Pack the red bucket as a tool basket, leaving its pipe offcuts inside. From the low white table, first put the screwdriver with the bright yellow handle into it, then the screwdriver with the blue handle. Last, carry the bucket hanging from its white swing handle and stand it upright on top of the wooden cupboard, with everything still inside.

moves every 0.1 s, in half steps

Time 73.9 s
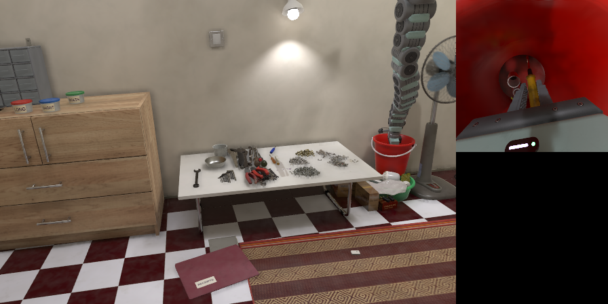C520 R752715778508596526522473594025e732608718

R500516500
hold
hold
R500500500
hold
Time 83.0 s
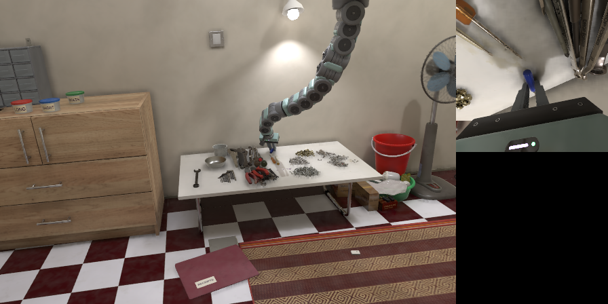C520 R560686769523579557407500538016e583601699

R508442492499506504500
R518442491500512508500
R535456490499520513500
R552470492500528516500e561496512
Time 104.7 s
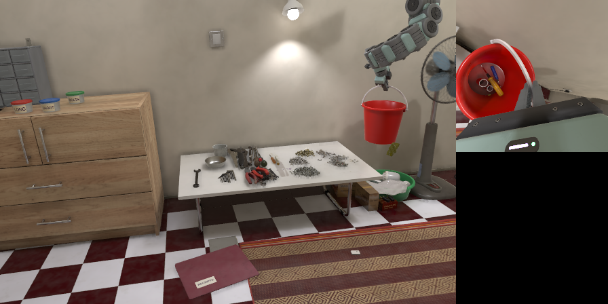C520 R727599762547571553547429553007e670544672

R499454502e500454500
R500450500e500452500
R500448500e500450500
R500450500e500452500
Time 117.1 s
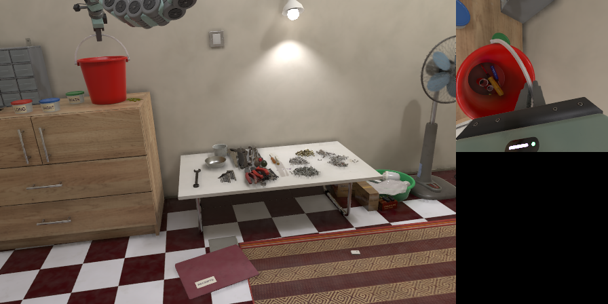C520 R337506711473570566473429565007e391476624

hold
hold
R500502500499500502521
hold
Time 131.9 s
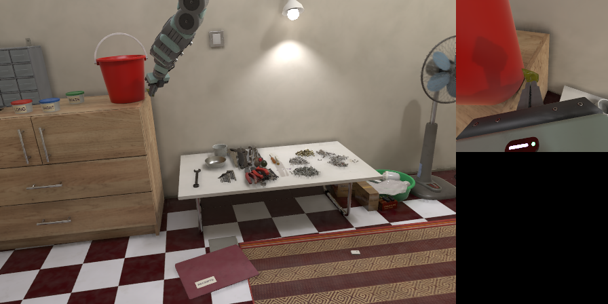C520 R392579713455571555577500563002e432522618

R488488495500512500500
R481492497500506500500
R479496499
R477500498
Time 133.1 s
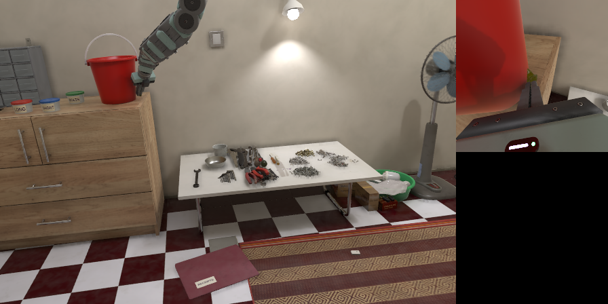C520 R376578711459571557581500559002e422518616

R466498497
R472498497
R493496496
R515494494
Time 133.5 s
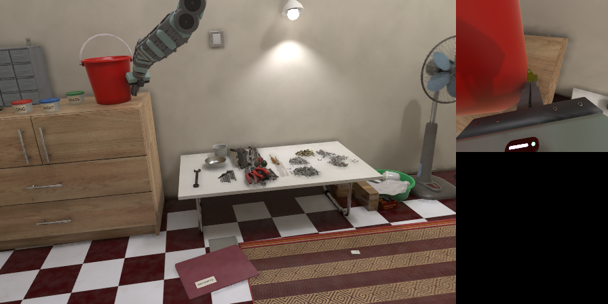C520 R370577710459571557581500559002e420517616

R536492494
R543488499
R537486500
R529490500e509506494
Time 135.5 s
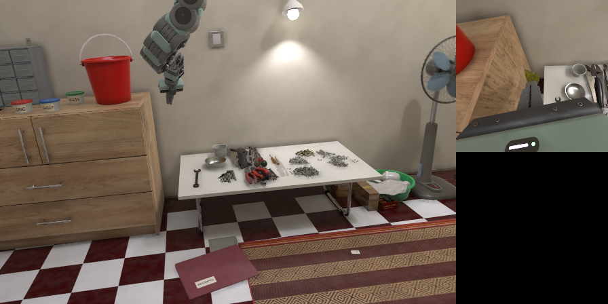C520 R421589691476575562594503534002e431526591

R586562451496526499500
R586566451495526497500
R584566450493524498500e518526466
R582568451493524498500e522528467
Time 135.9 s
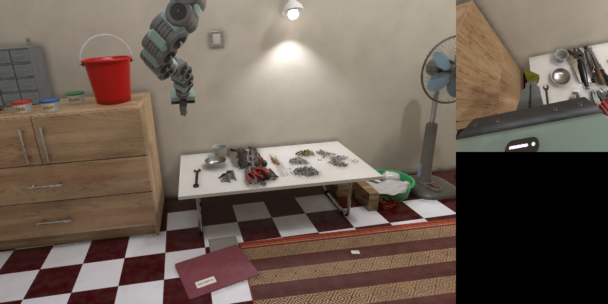C520 R438602681487577562599504516002e434531583

R584568452495524497500
R581568455496524499500
R580570453494524500500
R578574452494524500500e514526490
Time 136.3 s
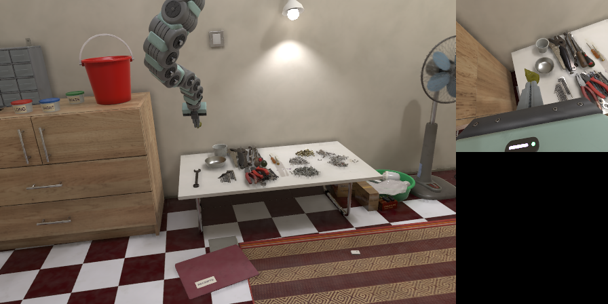C520 R456617671498579561600503499002e440538578

R574576453494522500500
R577574454495522497500
R577576454493522498500
R575576455493522498500e525528508
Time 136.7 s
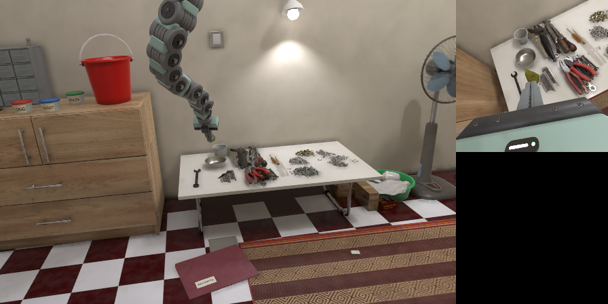C520 R472633661508581558599503483002e446544576

R573576457494522500500e530528510
R573576455496522499500e539530508
R575576455494522500500e545528513
R573572457494520500500e548524518
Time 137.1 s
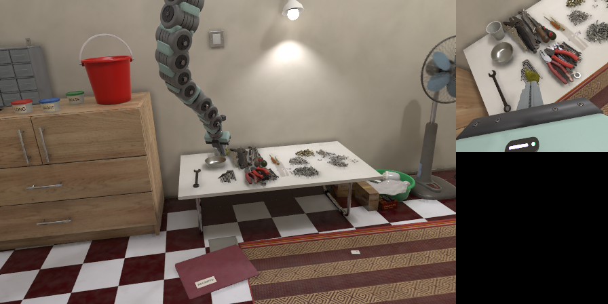C520 R487650652517583553595502468002e454551577

R566568459494518500500
R553554467496516499500
R539538475496512499500
R517520487
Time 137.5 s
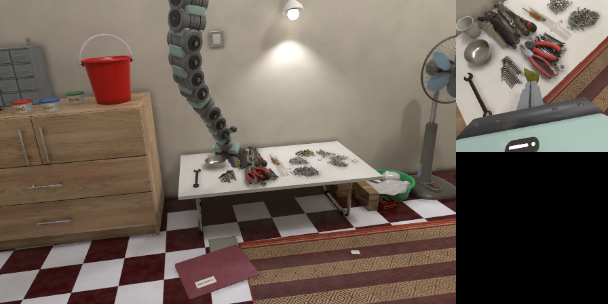C520 R499661645522585548590500457002e464555580

hold
hold
hold
hold
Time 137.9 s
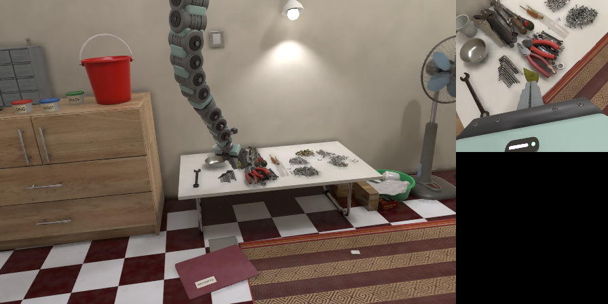C520 R499662644523585548590500457002e465555580

B501498500
B502494500
B503489500
B504485500
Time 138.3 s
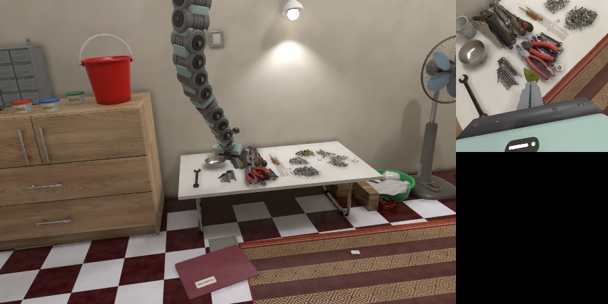C520 R502662645523585548590500457002e467555581

B506481500
B507478500
B508474500
R502500499 B509469500
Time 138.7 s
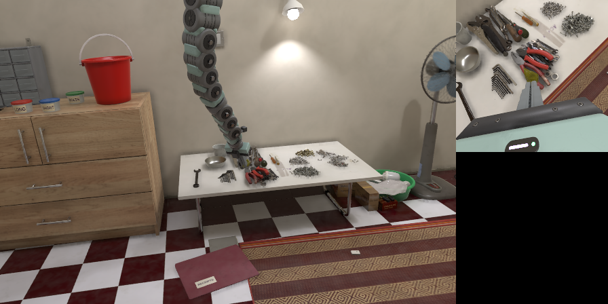C520 R512662649523585548590500457002e476555585

B511465500
B512462500
B513459500
B514455500
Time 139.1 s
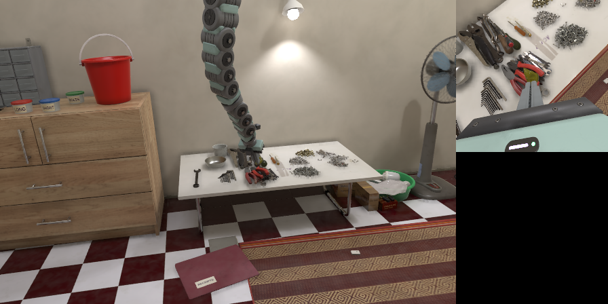C520 R529662656523585548590500457002e492555592

B515451499
B516448499
B516446500
B517444500
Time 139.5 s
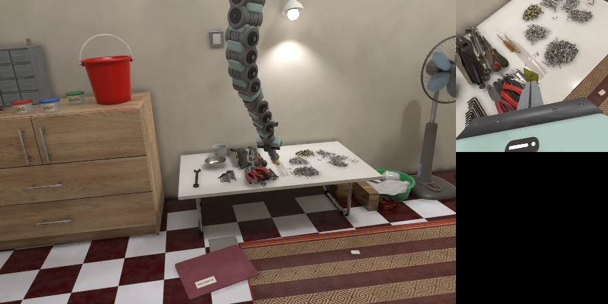C520 R551662665523585548590500457002e514555600

B518441500
B519438500
B520436500
B521435500
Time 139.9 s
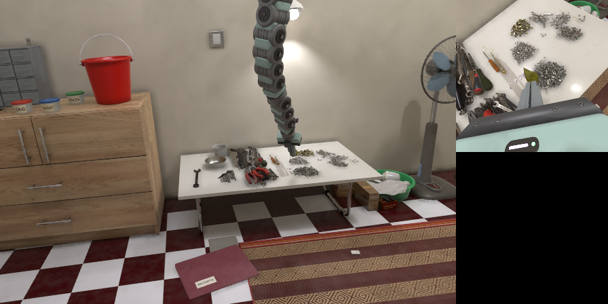C520 R578662676523585548590500457002e540555611

B521433500
B521431500
B521430499
B522429499
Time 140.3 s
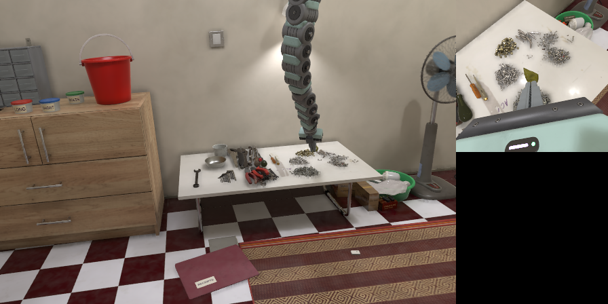C520 R608662688523585548590500456002e569555623

B522429500
B522429500
B522428500
B522428500
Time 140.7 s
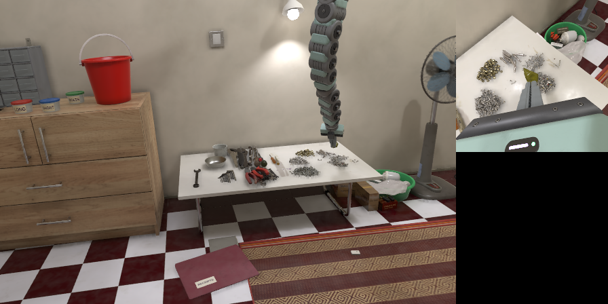C520 R638662700523585548590500456002e600555635

B522429500
B522430500
B522430500
B521431500
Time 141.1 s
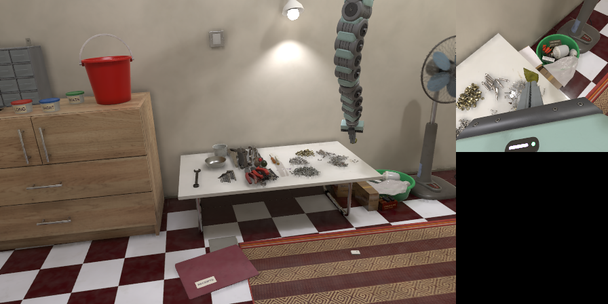C520 R668662712523585548590500456002e630555647

B520432499
B520434499
B520436500
B519438500
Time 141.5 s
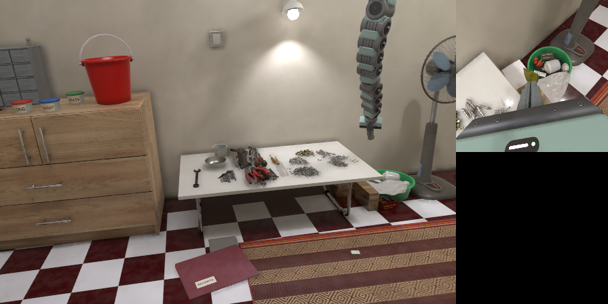C520 R696662724523585548590500456002e658555658

B518440500
B518443500
B517446500
B516448500
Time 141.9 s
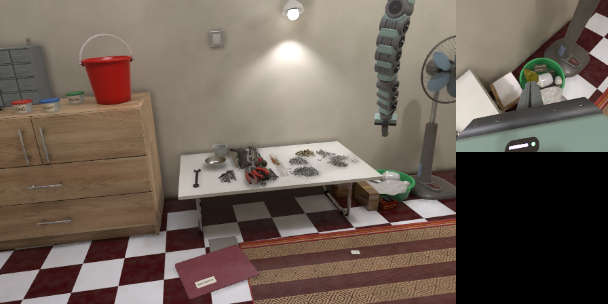C520 R720662733523585548590500456002e683555668

B515451500
B514454500
B513458500
B512462500
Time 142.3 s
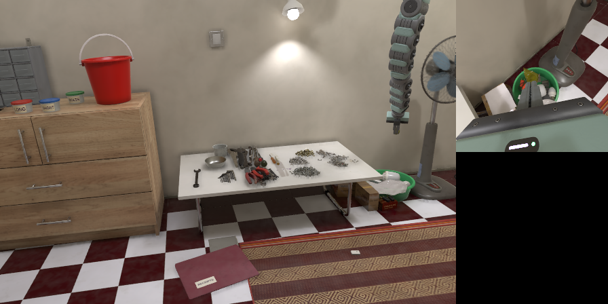C520 R739662741523585548590500456002e703555676

B511465500
B510469499
B508473499
B507477500
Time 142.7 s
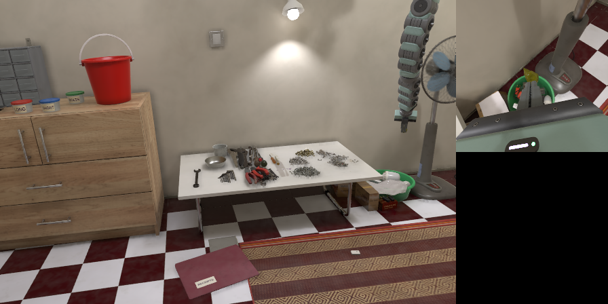C520 R752662746523585548590500456002e716555682

B506480500
B505484500
B503489500
B501494500
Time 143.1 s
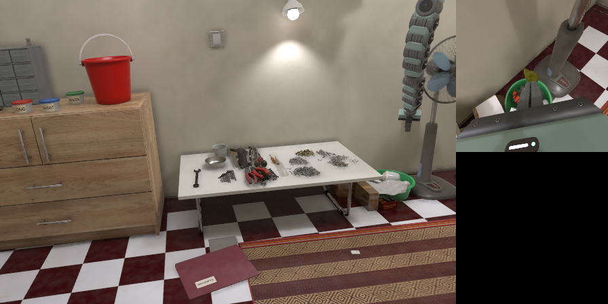C520 R758662748523585548590500456002e723555684

hold
hold
hold
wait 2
R500500500
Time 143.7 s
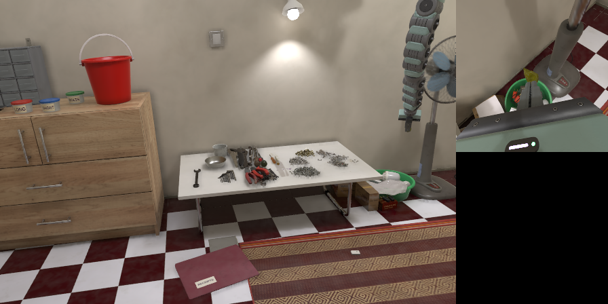C520 R758662748523585548590500456002e724555684

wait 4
R500502500
R500508500e500510500
R500518500e498520501
R499528498e498530499
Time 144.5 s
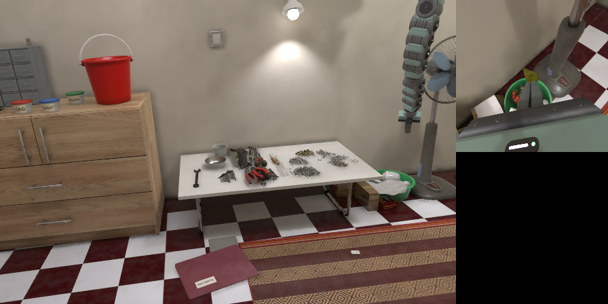C520 R758665748523585548590500456002e724557685

R500536500e499538498
R500544500e502544499
R500552500e507546504
R499552498e510546506
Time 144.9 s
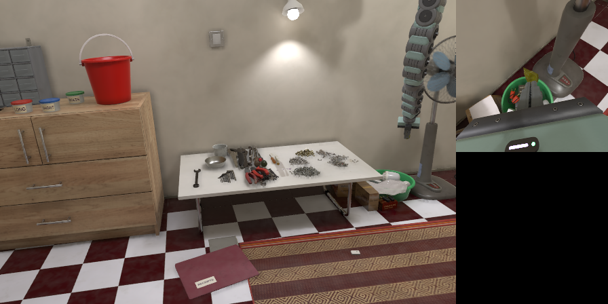C520 R758675748523585548590500456002e725566685

R499548498e505542503
R497544497e500542500
R499542498e500542500
R500542500e502542499
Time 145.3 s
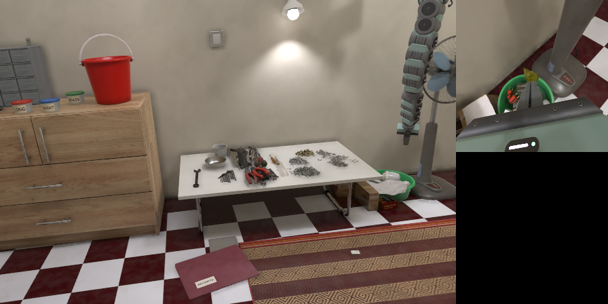C520 R758684748523585548590500456002e725575685

R500540500e500542500
R500538500e498540499
R500538500e496540499
R500542500e500542500
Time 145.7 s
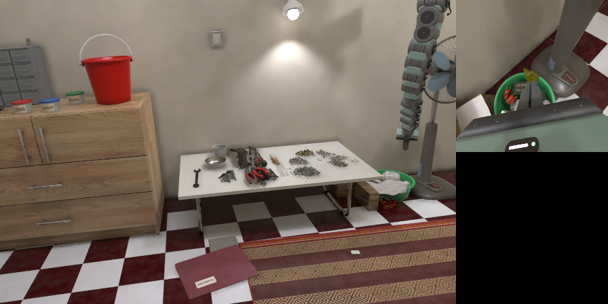C520 R758692748523585548590500456002e725583685

R500544500e500542500
R500544500e500544500
R500544500e501544502
R500542500e500542500
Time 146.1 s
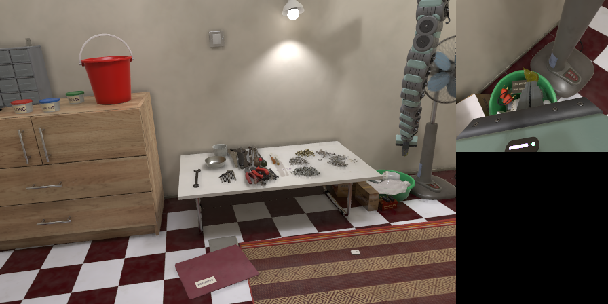C520 R758702748523585548590500456002e726592685

R500540500e498542499
R500540500e498542499
R499542498e500542500
R500542500e502542499
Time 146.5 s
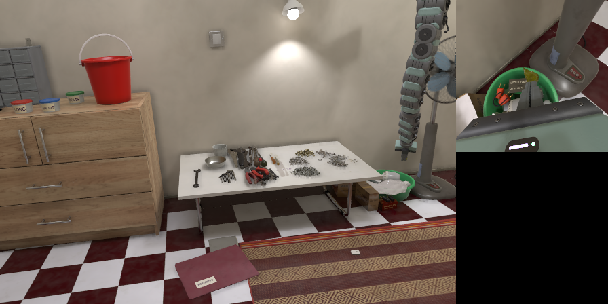C520 R758710748523585548590500456002e725601685

R500542500e500542500
R500542500e498542501
R500542500e498542501
R500542500e498542499
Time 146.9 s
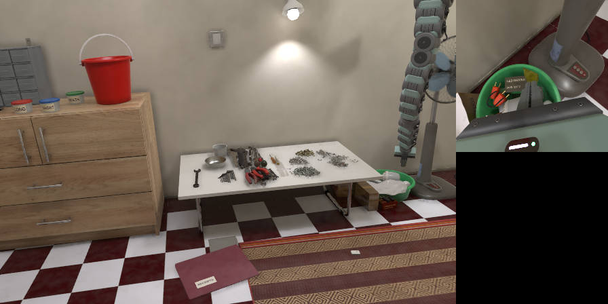C520 R758719748523585548590500456002e725610685

R500542500e500544500
R499542498e498542499
R500536500e491540496
R500526500e486534494
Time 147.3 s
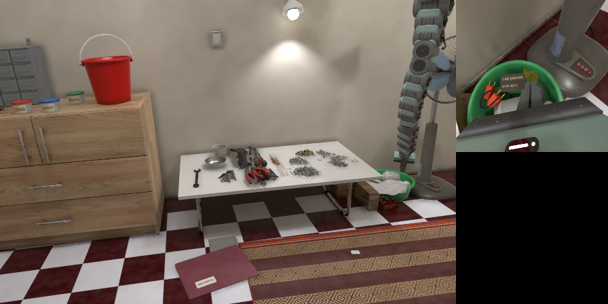C520 R758727748523585547590500456002e725619685

R499516498e491522496
Re499508498
hold
R504500505
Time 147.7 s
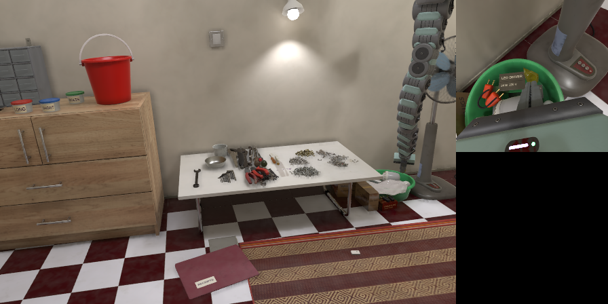C520 R758728748523585547590500456002e723621684

hold
hold
hold
R507510504500502500500
R512520507498504501500
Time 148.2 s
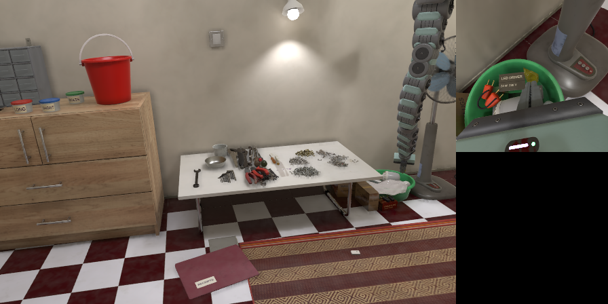C520 R758729748523585548590500456002e725622685

R517524508498504501500
R515526508498504501500
R514526506
R514522506499504502500
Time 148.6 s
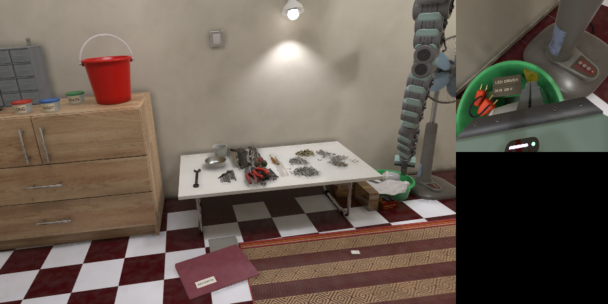C520 R762734750525585546588500453002e733623692

R512512505
hold
hold
R500500500
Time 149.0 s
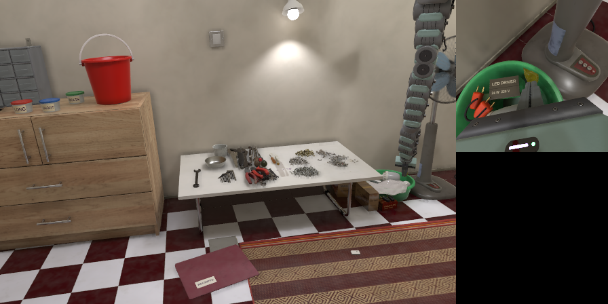C520 R763736750524586546588500452002e736622695

hold
R501498502499500498522
R501498502
R498494499498498501500
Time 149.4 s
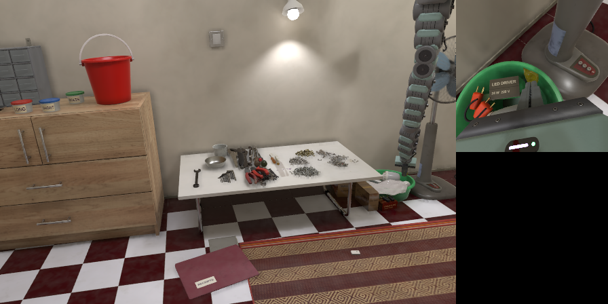C520 R763736751525586545588500452002e736622695

R497482497
R494470493500500500500
R491464488
R491450488
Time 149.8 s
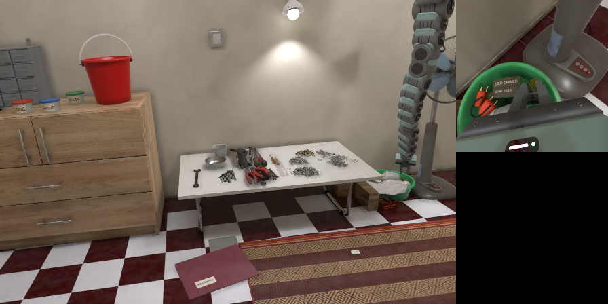C520 R762730749524586545588500453024e726621691

R494438485
R490430480
R488424478
R488426480
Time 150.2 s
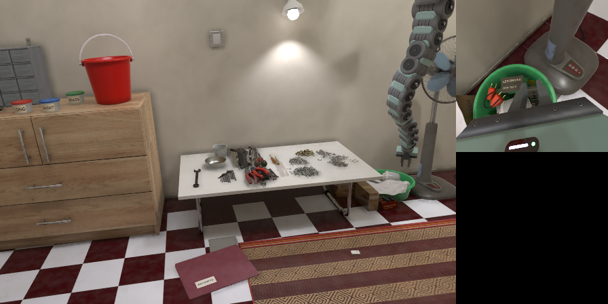C520 R760716745524586545588500453024e711615685

R489440484
R493464489
R499484498
hold
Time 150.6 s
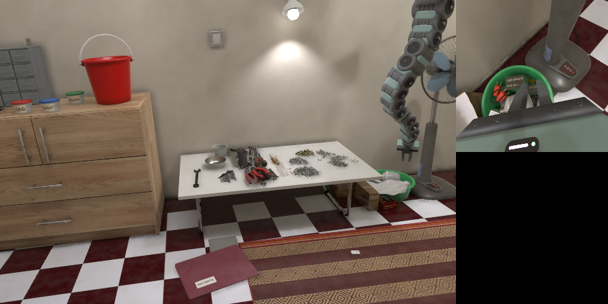C520 R759707743525586545588499453024e704611683

hold
hold
hold
hold
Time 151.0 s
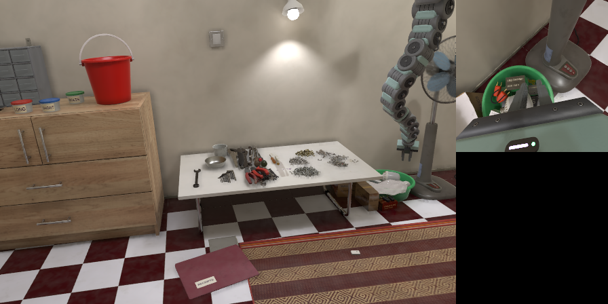C520 R759707743525586545588500453024e704611683

hold
hold
hold
hold
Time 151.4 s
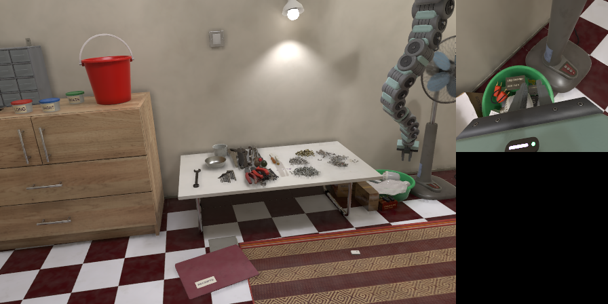C520 R759707743525586545588500453024e704611683

done
